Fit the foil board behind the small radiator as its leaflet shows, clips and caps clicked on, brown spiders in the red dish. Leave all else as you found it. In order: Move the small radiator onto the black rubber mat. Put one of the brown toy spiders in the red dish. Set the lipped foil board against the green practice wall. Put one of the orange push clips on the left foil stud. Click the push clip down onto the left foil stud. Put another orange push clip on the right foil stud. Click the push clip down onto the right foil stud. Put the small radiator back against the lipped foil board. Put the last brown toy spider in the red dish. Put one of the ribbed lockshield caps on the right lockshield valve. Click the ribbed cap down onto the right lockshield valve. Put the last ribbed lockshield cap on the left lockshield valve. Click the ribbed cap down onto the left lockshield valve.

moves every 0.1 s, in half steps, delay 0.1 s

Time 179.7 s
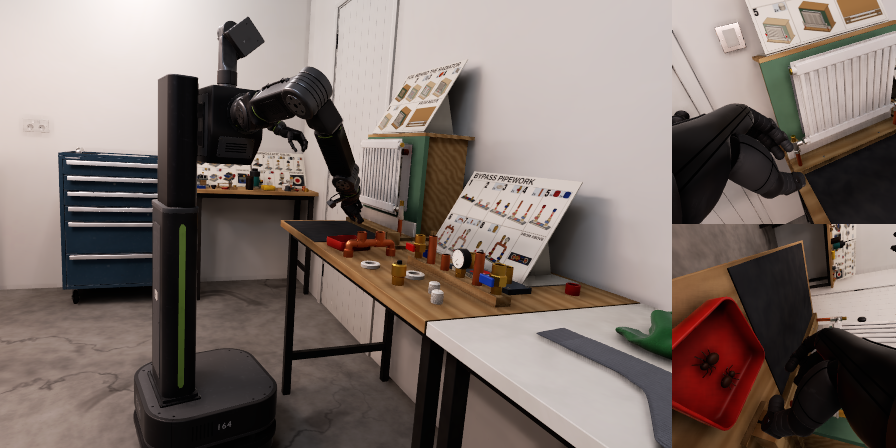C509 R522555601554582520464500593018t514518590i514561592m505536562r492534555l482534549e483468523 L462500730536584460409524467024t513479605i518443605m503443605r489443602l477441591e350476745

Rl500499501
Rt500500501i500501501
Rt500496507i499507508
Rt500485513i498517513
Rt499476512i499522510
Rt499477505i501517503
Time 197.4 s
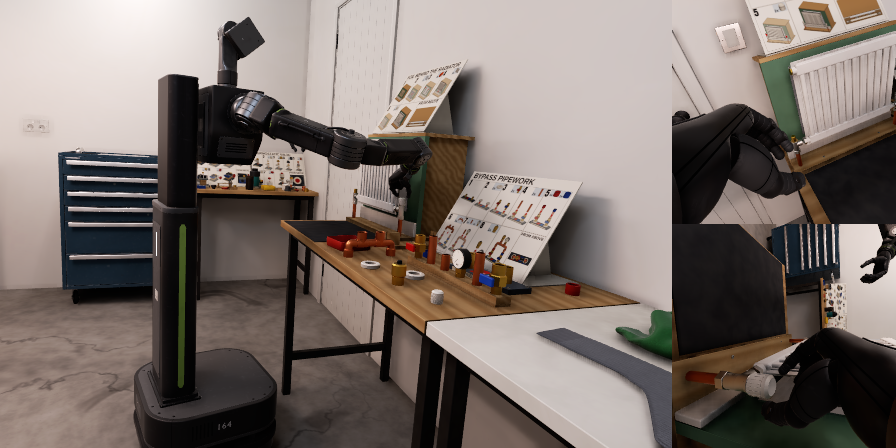C509 R561535639535582545423498563021t512516604i513562605m505536562r492534555l482533550e509499559 L462500730537584460409524467024t513479605i518443605m503443605r489443602l477441591e350476745

R498528499
R496518498
hold
hold
hold
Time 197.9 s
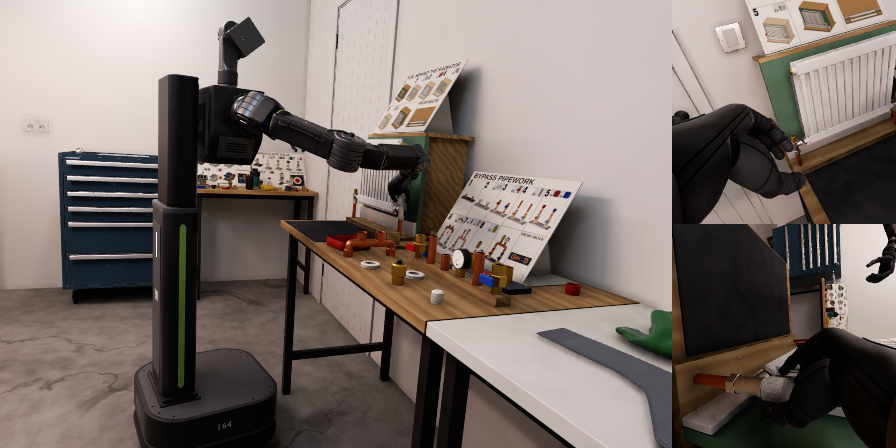C509 R561539639535582545423498563021t512516604i513562605m505536562r492534555l482533550e508500559 L462500730536584460409524467024t513479605i518443605m503443605r489443602l477441591e350476745

hold
Rt500504501i500495500
hold
Rt500505500i500495500
Rt500506500i500495500
Rt500506500i500495500
Rt500500499i500494500
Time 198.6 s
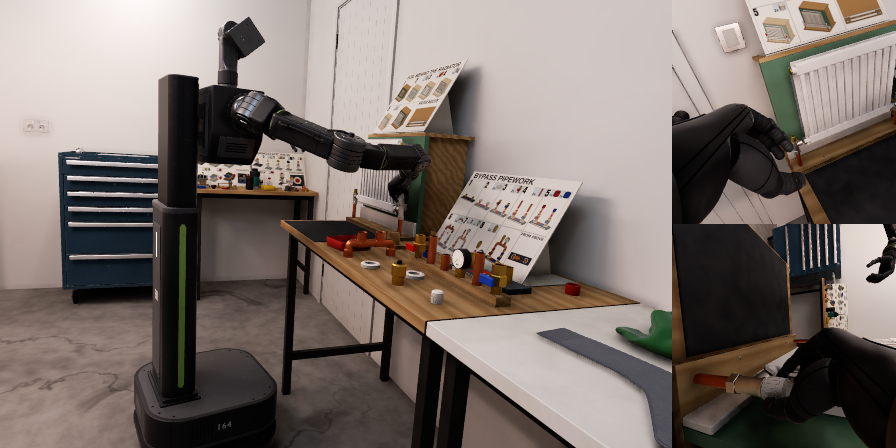C509 R561539639535582545423498563012t512522605i513556606m505536562r492534555l482533550e508500559 L462500730536584460409524467024t513479605i518443605m503443605r489443602l477441591e350476745

Rt500503499i500496499
Rt501508498i501492498m500500499r500500499l500500499
Rt501513497i502488496m500500497r500500497l501500498
Rt501513497
R500498500t501514497i502487496m500500497r500500498l501501498
R500494500m500500497r500500498l501500498
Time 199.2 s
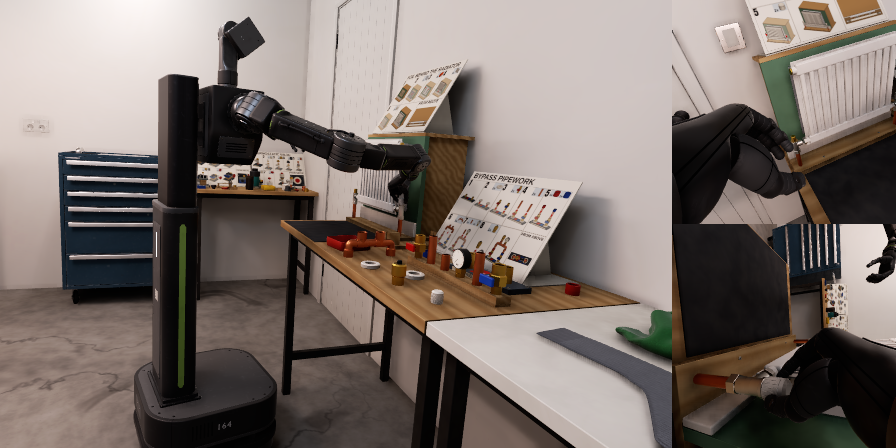C509 R561539639535582545423498563010t513523604i513554605m506537559r492534553l483533548e508500559 L462500730536584460409524467024t513479605i518443605m503443605r489443602l477441591e350476745

R500492500r500500498l500500498
R500490500t500513496m500500497r500500498l500500498
R498488499
Rm500500498r500500498l500500498
hold
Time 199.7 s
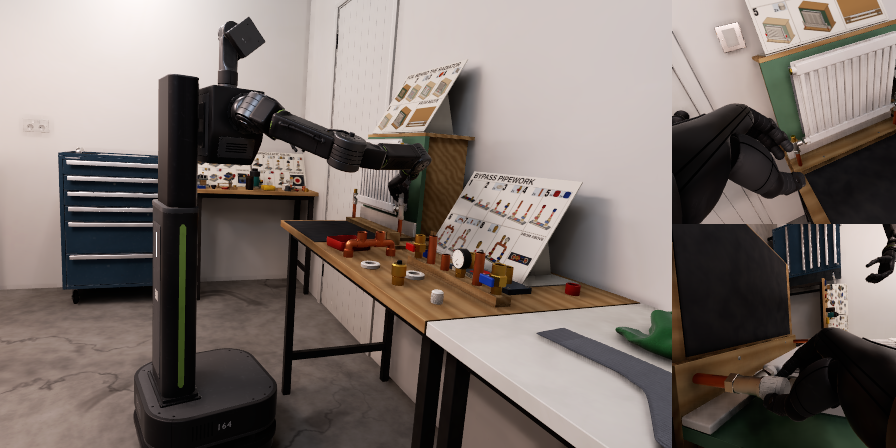C509 R561539639535582545423498563009t514523605i513554606m506537555r492533550l482533545e509500559 L462500730536584460409524467024t513479605i518443605m503443605r489443602l477441591e350476745

Rm500501498r500501498l500501498
hold
R498492499
Rt498509498i501490497
Rt499503499i500496499
R498494499t500499500i500501500
Rt500499500i500501500
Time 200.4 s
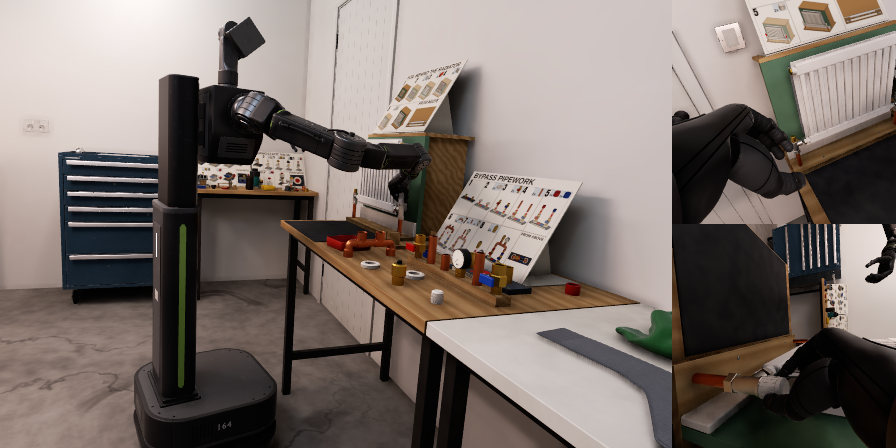C509 R561538639535582545423498563012t515522605i513555606m506538553r492534548l482534543e509500559 L462500730536584460409524467024t513479605i518443605m503443605r489443602l477441591e350475745

Rt500498500i500502500
Rt500498500i500502500
Rt499495500i500506500m500499502r500500501l500500501
Rt499492500i500509500m500499505r500498502l501498502
Rt499494500m500499506r500499505l500499504
Ri500503499m500500505r500500504
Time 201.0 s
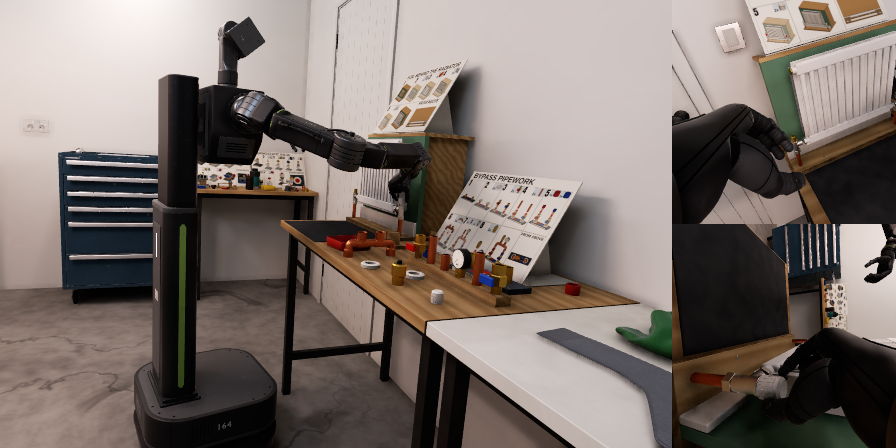C509 R561538639535582545423498563022t514515605i513564606m506536557r492533550l482533545e509500560 L462500730536584460409524467024t513479605i518443605m503443605r489443602l477441591e350476745

Rm500500504l500500502
Rt499499500r500500502l500500501
Rl500500501
Rm500500501r500500502l500500501
R498494499l501500501
R498480499l501500501
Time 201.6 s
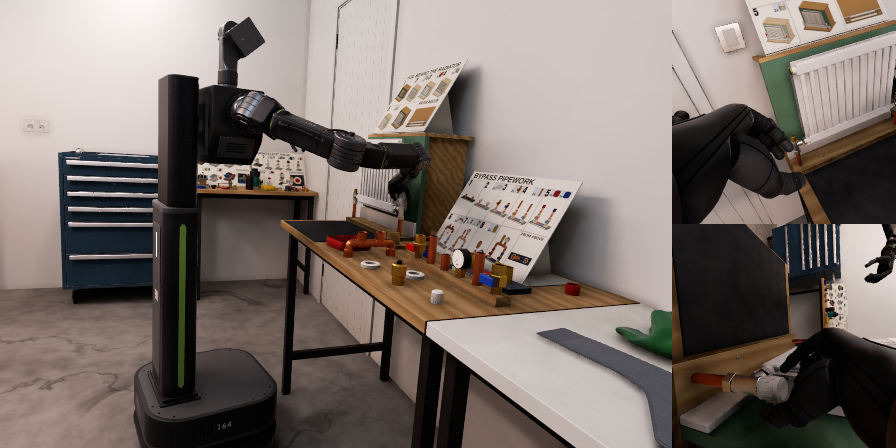C509 R561538639535582545423498563025t513513605i513565605m506536562r492533555l482533549e509500560 L462500730536584460409524467024t513479605i518443605m503443605r489443602l477441591e350476745

R498464495500502500500l500500501
R495450476499508497500l500500501
R492446448500518496500
R488460414499530493500
R484480386498540490500
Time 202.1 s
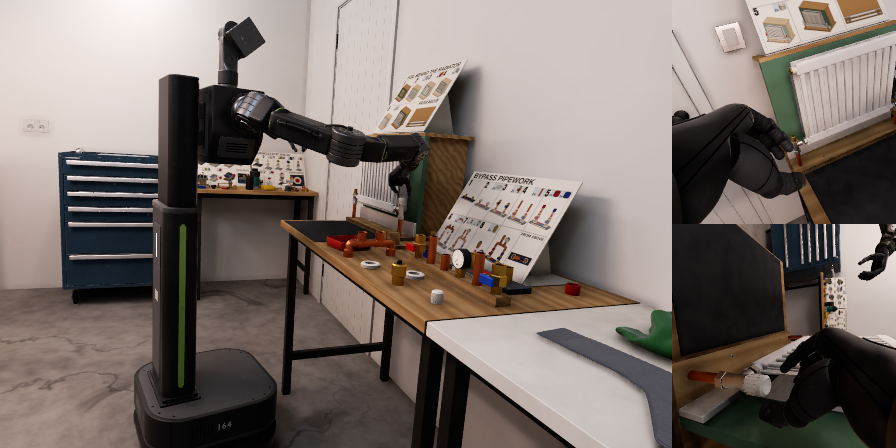C509 R560529633541581541428500570025t513513605i513565605m506536562r492533555l482533550e506495551 L462500730536584460409524467024t513479605i518443605m503443605r489443602l477441591e350476745

R482496372496546489500
R481504365496548489500
R481506365496548489500
R482506366498548490500
R482504366496548489500
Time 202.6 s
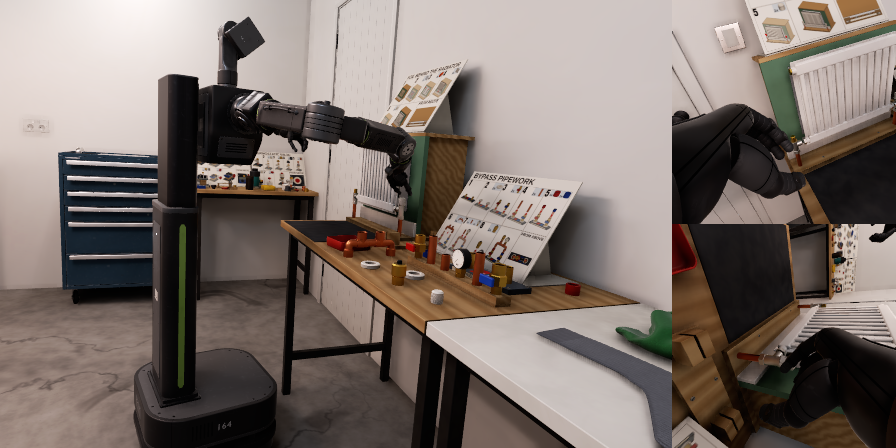C509 R558530605558578522457507590025t513513605i513565605m506536562r492533555l482533550e489480527 L462500730536584460409524467024t513479605i518443605m503443605r489443602l477441591e350476745

R482504366496548489500
R482504366496548489500
R482506366496548489500e426426470
R485506365496548489500e433434479
R485506365496548489500e436446483
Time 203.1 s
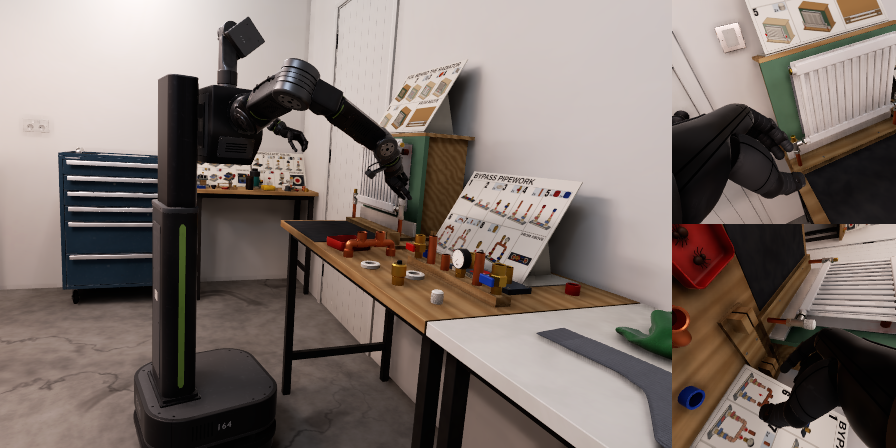C509 R555531576568574498490511599025t513513605i513565605m506536562r492533555l482533550e473462519 L462500730536584460409524467024t513479605i518443605m503443605r489443602l477441591e350476745

R485506365495548491500e444450489
R485506365496550489500
R487510365496550489500
R488514368496550489500
R491518372496550489500
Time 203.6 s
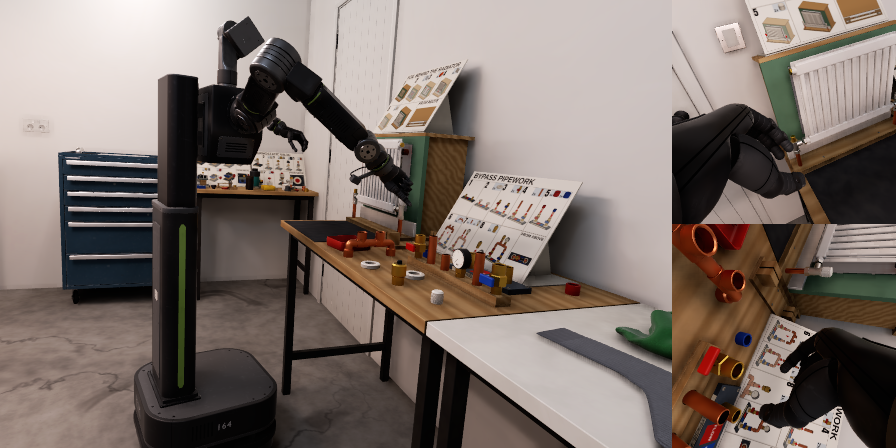C509 R553533548568568472526513596025t513513605i513565605m506536562r492533555l482533550e463454517 L462500730536584460409524467024t513479605i518443605m503443605r489443602l477441591e350476745

R492524374496550489500
R495530376496550489500
R498536379496548489500
R500544384498548490500
R505550389499550488500e539524506
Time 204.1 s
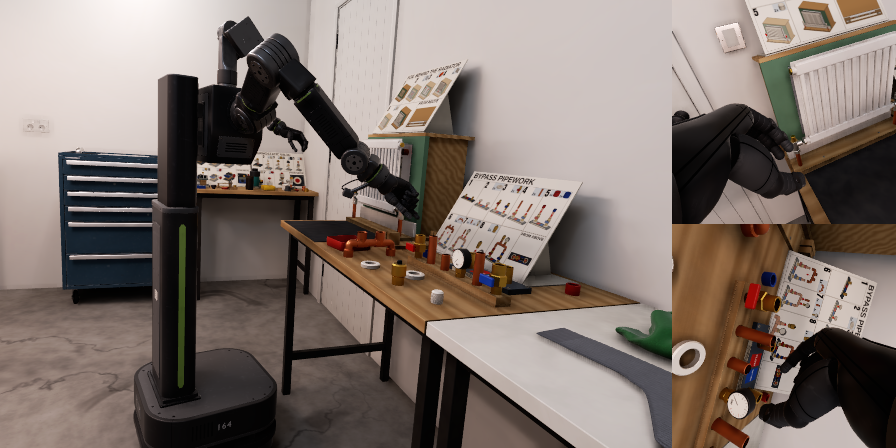C509 R552539522559563449558511581025t513513605i513565605m506536562r492533555l482533550e464453517 L462500730536584460409524467024t513479605i518443605m503443605r489443602l477441591e350476745

R507560394499550488500
R512568398499550488500
R514576403501550487500
R516580404501550487500
R517580407501550487500
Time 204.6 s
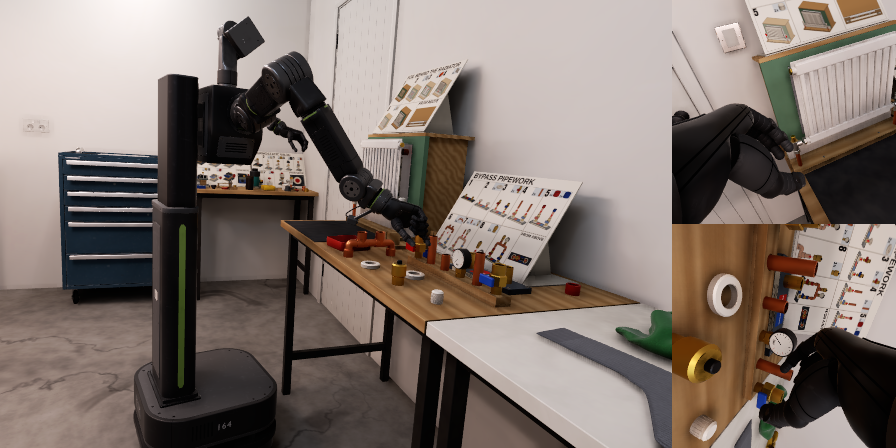C509 R554553499542559431583505555025t513513605i513565605m506536562r492533555l482533550e473464519 L462500730536584460409524467024t513479605i518443605m503443605r489443602l477441591e350476745

R516576413500546489500
R511556439501534492500
hold
hold
hold
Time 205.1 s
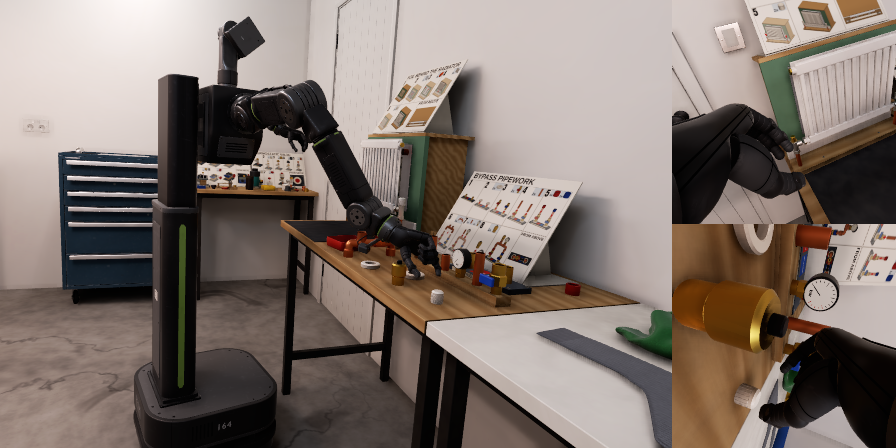C509 R556563487529558424593500536025t513513605i513565605m506536562r492533555l482533550e480475521 L462500730536584460409524467024t513479605i518443605m503443605r489443602l477441591e350476745

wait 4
R499500502
hold
hold
hold
R503510484
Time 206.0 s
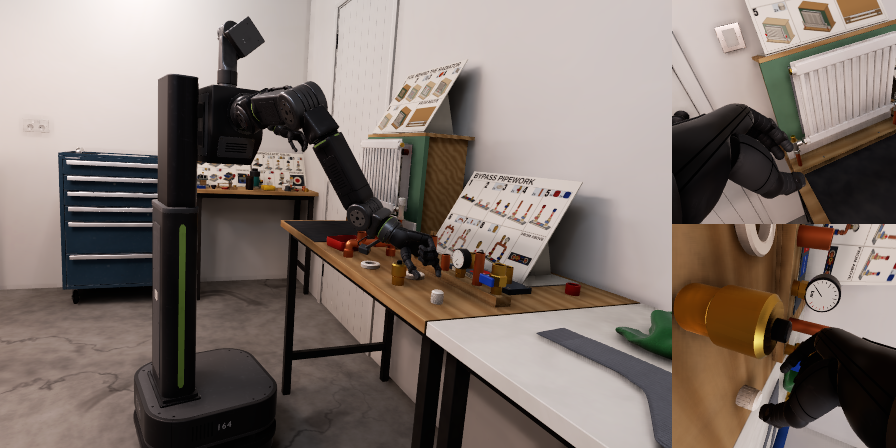C509 R557563488529558424593500536025t513513605i513565605m506536562r492533555l482533550e480475521 L462500730536584460409524467024t513479605i518443605m503443605r489443602l477441591e350476745

R506522467498500499500
R510530456
R510532456
R511528461
R508524466
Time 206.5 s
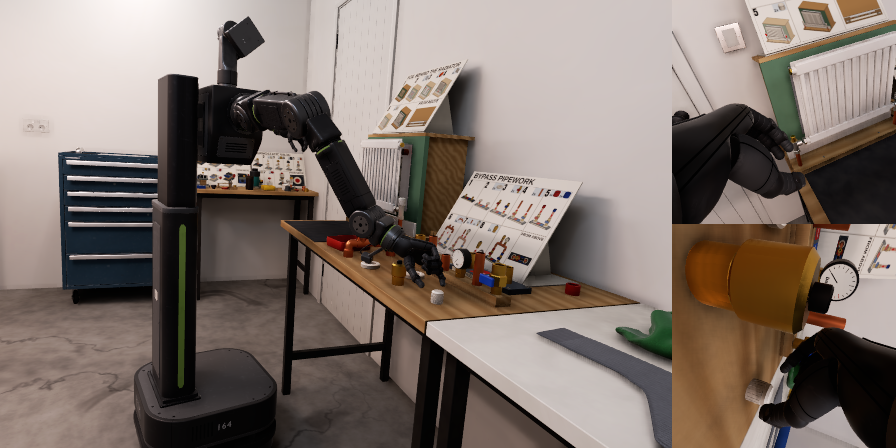C509 R559568481529557423593500536025t513513605i513565605m506536562r492533555l482533550e484483524 L462500730536584460409524467024t513479605i518443605m503443605r489443602l477441591e350476745

R505514478
hold
hold
hold
R498498499
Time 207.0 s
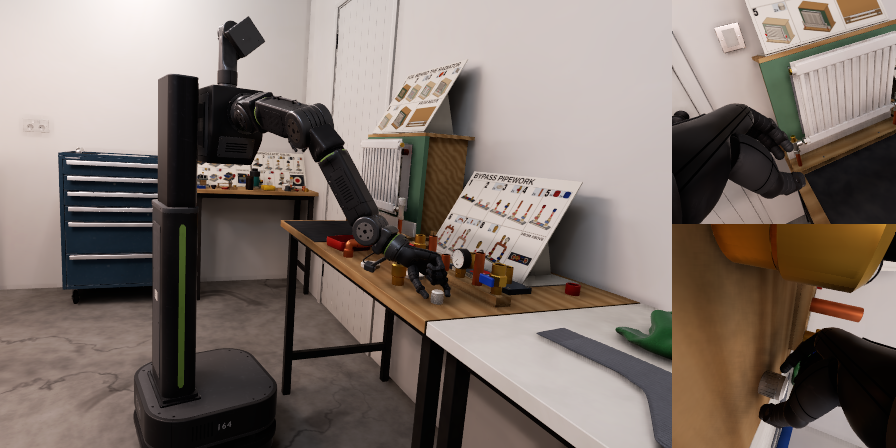C509 R560571477529557423593500536025t513513605i513565605m506536562r492533555l482533550e485487525 L462500730536584460409524467024t513479605i518443605m503443605r489443602l477441591e350476745

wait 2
Rt500506499i500495500
hold
Rt500505500
Rt500503500i500496500
Rt500503500i500496500
